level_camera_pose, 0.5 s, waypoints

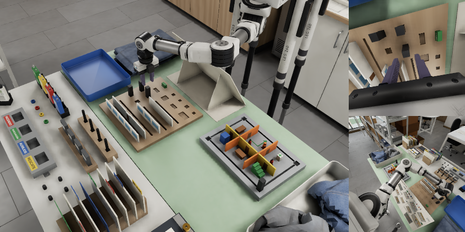R -129 1020 1239, 1 100 0, 80 -1 60, 37. Base. Camera 1138, 0 71 70, 100 0 0
R468755560501600500580499560037 B500500500

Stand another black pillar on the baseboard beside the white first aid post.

R467770560500600500580500560037
